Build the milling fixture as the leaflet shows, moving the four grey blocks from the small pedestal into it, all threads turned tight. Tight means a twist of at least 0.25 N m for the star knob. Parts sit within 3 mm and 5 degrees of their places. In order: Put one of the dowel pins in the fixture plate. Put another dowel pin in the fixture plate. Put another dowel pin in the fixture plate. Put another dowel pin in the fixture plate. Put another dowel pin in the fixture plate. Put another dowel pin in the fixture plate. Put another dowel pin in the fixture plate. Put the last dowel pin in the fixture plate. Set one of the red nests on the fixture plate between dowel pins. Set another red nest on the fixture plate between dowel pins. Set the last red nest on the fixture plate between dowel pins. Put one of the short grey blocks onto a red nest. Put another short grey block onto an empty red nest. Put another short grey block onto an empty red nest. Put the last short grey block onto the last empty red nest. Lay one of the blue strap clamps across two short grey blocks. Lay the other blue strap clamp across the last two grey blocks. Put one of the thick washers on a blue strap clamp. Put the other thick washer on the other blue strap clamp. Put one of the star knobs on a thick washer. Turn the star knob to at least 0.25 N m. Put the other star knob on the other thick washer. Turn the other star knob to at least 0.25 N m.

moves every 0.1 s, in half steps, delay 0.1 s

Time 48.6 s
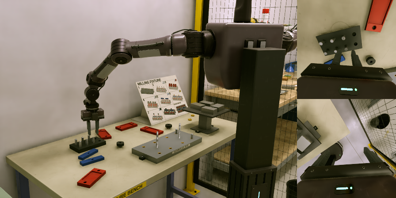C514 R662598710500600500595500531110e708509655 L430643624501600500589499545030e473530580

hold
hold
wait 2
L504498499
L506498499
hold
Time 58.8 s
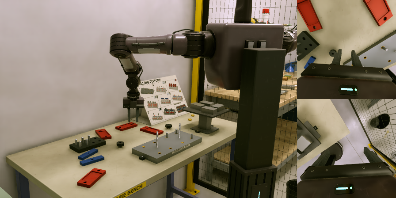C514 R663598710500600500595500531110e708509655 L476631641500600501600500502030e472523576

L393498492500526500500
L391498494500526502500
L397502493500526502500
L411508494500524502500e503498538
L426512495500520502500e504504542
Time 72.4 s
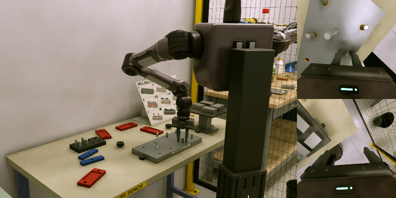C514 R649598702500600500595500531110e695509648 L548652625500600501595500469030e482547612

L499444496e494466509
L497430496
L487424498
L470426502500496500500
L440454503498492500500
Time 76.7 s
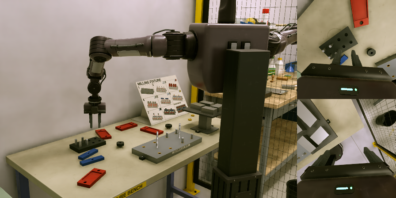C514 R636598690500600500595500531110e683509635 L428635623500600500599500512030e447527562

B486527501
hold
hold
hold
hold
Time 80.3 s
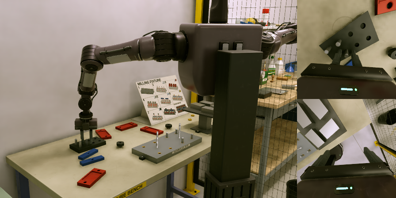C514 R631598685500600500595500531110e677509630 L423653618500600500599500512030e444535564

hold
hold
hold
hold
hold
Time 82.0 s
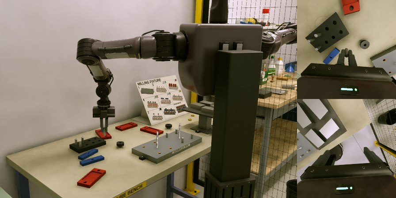C514 R631598685500600500595500531110e677509630 L455638620499600500599501512010e442529558

L611504508e510508541
L611504508e513510548
L611504508e516514552
L609506506e521518557
L609506506e526520562
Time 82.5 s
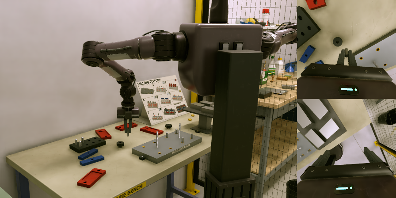C514 R631598685500600500595500531110e677509630 L485639623500600500599500512010e445532570

L607506507502502498500e532522563
L597510506e536524560
L584516505e539526558
L565518502
L549516501
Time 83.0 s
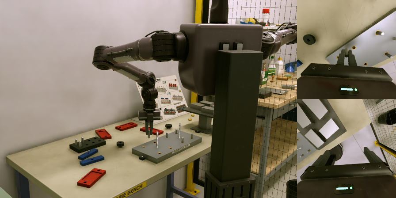C514 R631598685500600500595500531110e677510630 L507643624500600500599500511010e454538585

L531512500
L518508499
L508504499
hold
hold
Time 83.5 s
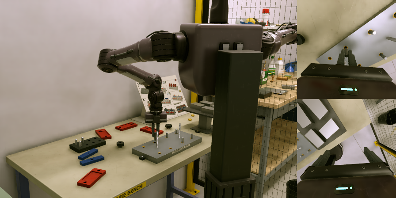C514 R631598685500600500595500531110e677510630 L512645625501600500599499511010e457541588

hold
hold
L497498496
L495498497
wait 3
L500502498
L497506496500498502500
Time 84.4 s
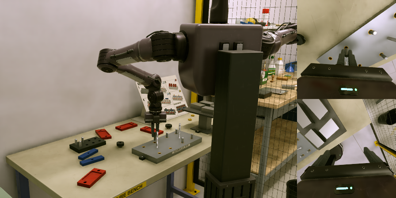C514 R631598685500600500595500531110e677510630 L511645625501600500599499511010e457541588

L497510494
L497510496
L499510496
L499510496
L498508498
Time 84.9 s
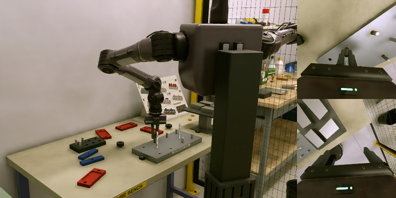C514 R631598685500600500595500531110e677510630 L511648625500600500599500512010e458542588

L498508498
L499508496
L499510496
L498510498
L498508498
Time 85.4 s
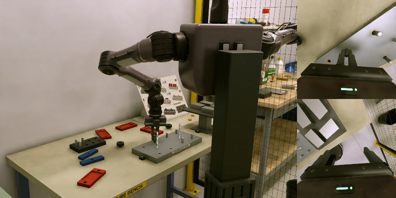C514 R631598685500600500595500531110e677510630 L511651625500600500599500512010e458544588

L499508496
L499508496
hold
hold
L500498498
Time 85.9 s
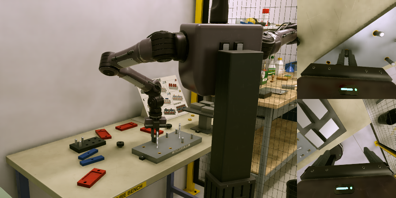C514 R631598685500600500595500531110e677510630 L511652625500600500599500512010e459544588

hold
hold
hold
L499500496500500500519
hold
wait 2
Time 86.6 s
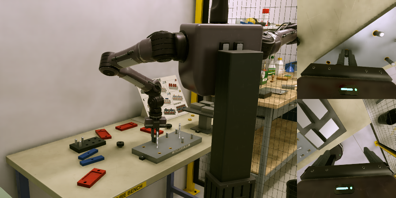C514 R631598685500600500595500531110e677510630 L511652625499600500599500512016e459545588

hold
L498498498
L498494498
L498480498
L497464496
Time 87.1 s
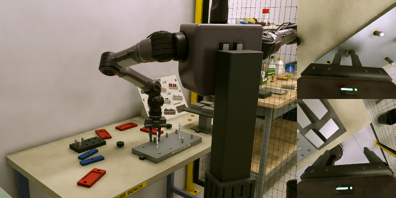C514 R631598685500600500595500531110e677510630 L511650625500600500599500512029e458544588

L497444496
L487434498500502500500
L451452499500506500500
L414478498500512500500e463466456
L396494497500514500500e464468450
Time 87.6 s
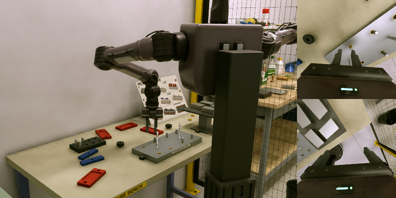C514 R631598685500600500595500531110e677510630 L501638625499600500600501507029e451536581

L392498498500514500500
L394500497500514500500
L394500497500514500500
L394500497500514500500
L396498497500514500500
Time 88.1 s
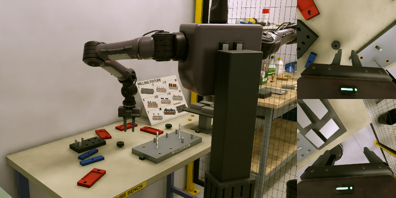C514 R631598685500600500595500531110e677509630 L469638625500600500600500492029e444531567

L394498497500514500500e492486481
L394500499500514500500
L394498499500514502500
L396498497500512502500
L396498497500512500500
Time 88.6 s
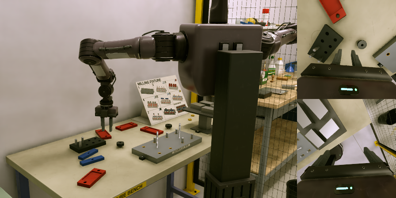C514 R631598685500600500595500531110e677510630 L443638625500600500598500481029e442528562

L398502499500514500500
L410508498500512500500e508502533
L424512498500510502500
L441514501500508502500
L457518498500506502500
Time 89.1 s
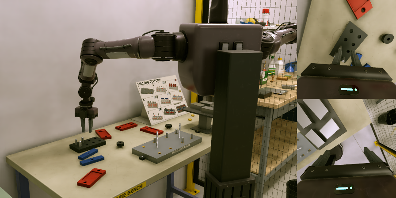C514 R631598685500600500595500531110e677509630 L418642625501600500595499470029e444530568

L471512499500504502500
L485508497500502500500
L493502497
hold
hold
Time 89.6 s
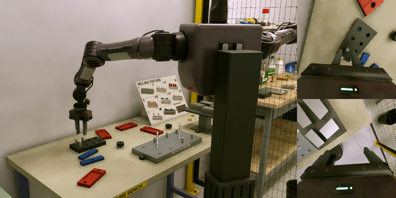C514 R631598685500600500595500531110e677509630 L415643625500600500595500469029e445532570

hold
hold
L504498499
L506498499
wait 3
L505510495
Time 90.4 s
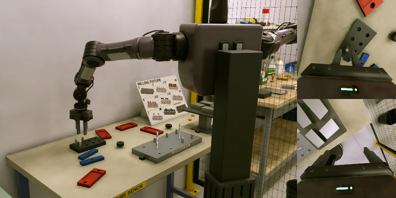C514 R631598685500600500595500531110e677509630 L415643625500600500595500469029e445532570

L507522495
L505536495
L502540498
L502532498
L502516500
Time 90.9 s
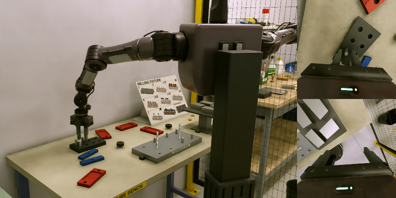C514 R631598685500600500595500531110e677509630 L416652625500600499595499469029e448537573

L502504498
hold
hold
hold
L502498498500500502470
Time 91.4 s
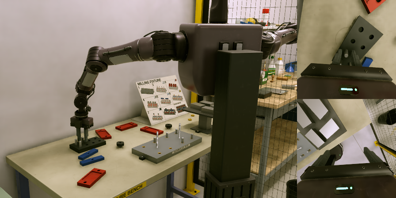C514 R631598685500600500595500531110e677509630 L416653625500600500595500469029e448538573

hold
hold
hold
hold
hold
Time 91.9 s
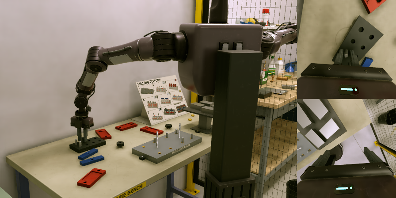C514 R631598685500600500595500531110e677509630 L416653625500600500595500469011e448538573

hold
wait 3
L502480498
L502460498
L504442497
L515432495
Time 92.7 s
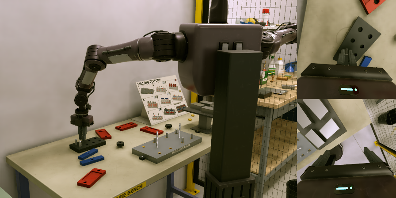C514 R631598685500600500595500531110e677509630 L416646625499600500595501469010e445533569

L547440489
L581456485e486470460
L598468482500500498500e489478465
L603476483e495488471
L605480483e496492480
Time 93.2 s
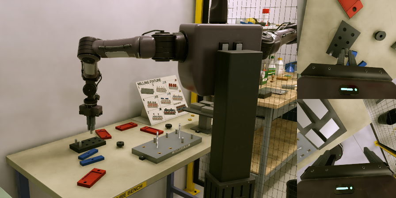C514 R631598685500600500595500531110e677509630 L434635622500600500595500469010e441526558

L605482483
L603482483
L602482481
L602482481
L604482481
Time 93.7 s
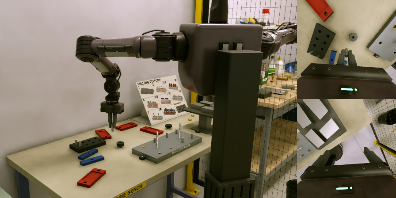C514 R631598685500600500595500531110e677509630 L462630617500600500595500469010e441525556

L605480483e506500533
L603480483e508498541
L602482481e511500549
L602482481e515504556
L602482481e523506567
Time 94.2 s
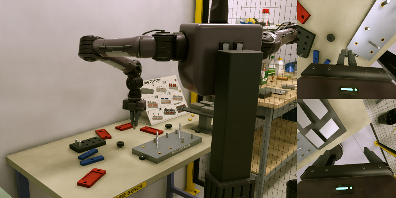C514 R631598685500600500595500531110e677509630 L493624612500600500595500469010e444526567

L602484481e528508574
L603490483e538510582
L599500484e547508587
L585526484e552510582
L566554486e549528564
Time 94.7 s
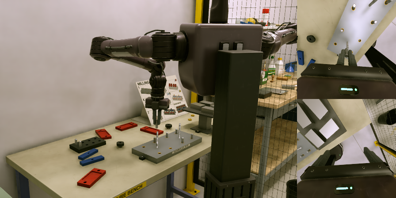C514 R631598685500600500595500531110e677509630 L520625608500600500595500468010e455528589

L549570489502500498500e540550537
L535572491e532560518
L525560493
L517546493
L511530496
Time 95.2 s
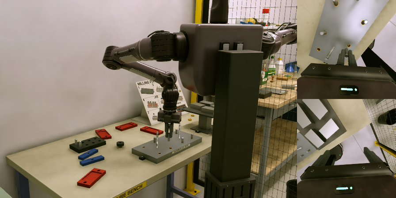C514 R631598685500600500595500531110e677509630 L530641607500600500595500468010e464541595

L507518497
L504508497
hold
hold
hold
hold
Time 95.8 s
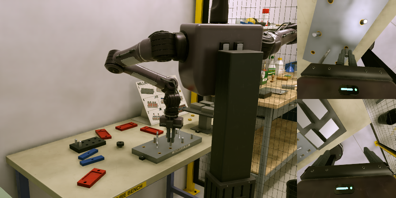C514 R631598685500600500595500531110e677510630 L531645606501600500595500468010e465543596

L498498498
L496498499
hold
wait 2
L499502496
L499506496
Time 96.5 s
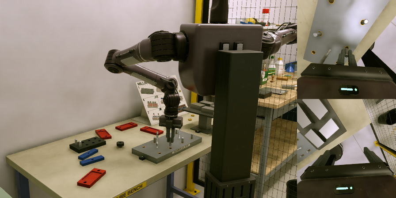C514 R631598685500600500595500531110e677509630 L531645606501600500595500468010e464543595

L499510496
L499510496
L499510496
L499510496
L499508496
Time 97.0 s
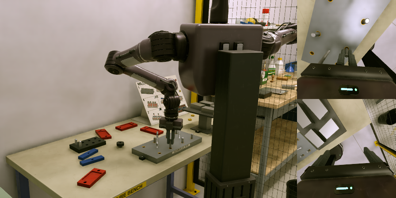C514 R631598685500600500595500531110e677510630 L531648606500600500595500469010e465544595

L500508498
L500508498
L497510496498500502500
L497510496
L499508496500500500500
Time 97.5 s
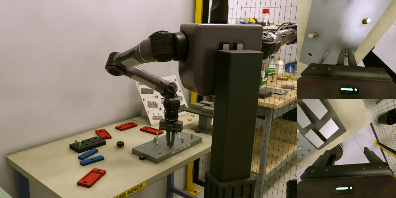C514 R631598685500600500595500531110e677510630 L531650606500600500595500468010e466546596

L499508496
L497508496
hold
L497502496
hold
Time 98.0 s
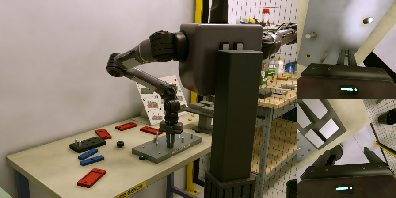C514 R631598685500600500595500531110e677509630 L531652606500600500595500468010e466547595

hold
L500498498
hold
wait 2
L498500498502500500520
hold
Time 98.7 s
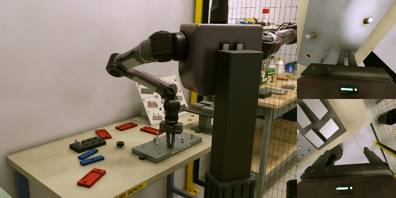C514 R631598685500600500595500531110e677510630 L531652606500600501595500468010e466547595

L497500496500500500500
hold
hold
L500498498
L500492498
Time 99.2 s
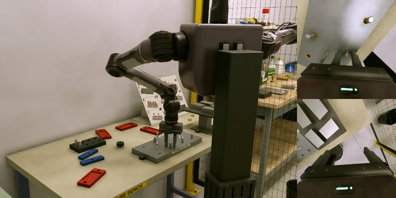C514 R631598685500600500595500531110e677509630 L531652606500600500595500468030e466547595

L500478498
L500458498
L499436496
L489422498498498500500
L469414498498494500500e469444487
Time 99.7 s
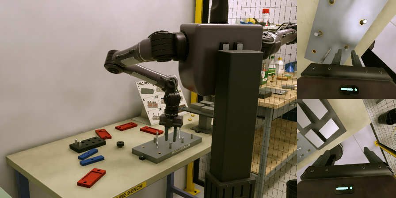C514 R631598685500600500595500531110e677510630 L530639606500600500595500469030e463541595

L443422498500488500500
L417456501500484500500
L398486501500482500500
L392498500500480500500
L392500500500478500500e459478412
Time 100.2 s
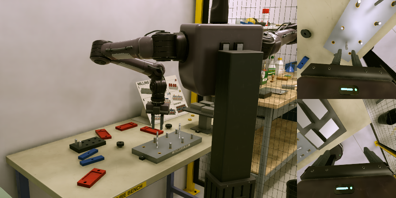C514 R631598685500600500595500531110e677510630 L508628607500600500599500484030e447530576

L392506502500478500500e469478418
L393512504500478500500
L392514502500480502500
L392512502500480502500
L392512500500478500500
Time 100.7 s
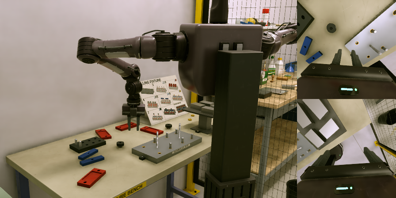C514 R631598685500600500595500531110e677510630 L475631608500600500600500506030e441527554

L392514502500478500500
L392514502500480500500
L394512501500480502500
L394512501500478502500e500496498
L394512501500478500500e500496510
